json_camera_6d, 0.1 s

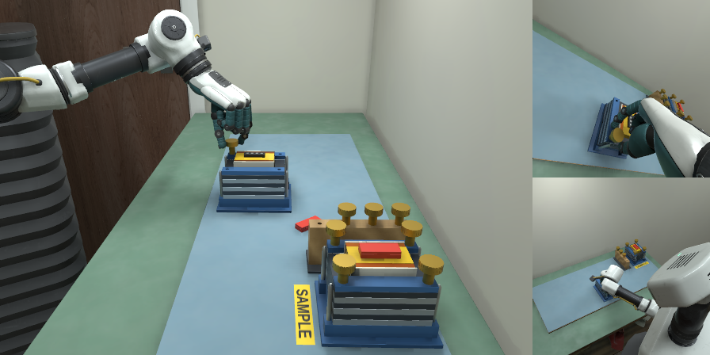R -66 -73 834, 1 91 41, 96 11 -27, 4, tips 0 32 124, 30 58 125, 7 45 70, -10 42 62, -21 40 56. Base. Camera 398, -1 -91 -41
{"arm": {"position": [-0.066, -0.073, 0.834], "rotation": [0.292, -0.398, 0.870, 0.956, 0.111, -0.271], "gripper": 0.004, "thumb": [0.000, 0.032, 0.124], "index": [0.030, 0.058, 0.125], "middle": [0.007, 0.045, 0.070], "ring": [-0.010, 0.042, 0.062], "little": [-0.021, 0.040, 0.056]}, "base": [0.000, 0.000, 0.000]}

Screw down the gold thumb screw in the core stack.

{"arm": {"position": [-0.066, -0.073, 0.834], "rotation": [0.292, -0.398, 0.870, 0.956, 0.111, -0.271], "gripper": 0.001, "thumb": [0.012, 0.044, 0.123], "index": [0.023, 0.045, 0.121], "middle": [0.007, 0.045, 0.069], "ring": [-0.010, 0.042, 0.062], "little": [-0.022, 0.040, 0.056]}, "base": [0.000, 0.000, 0.000]}
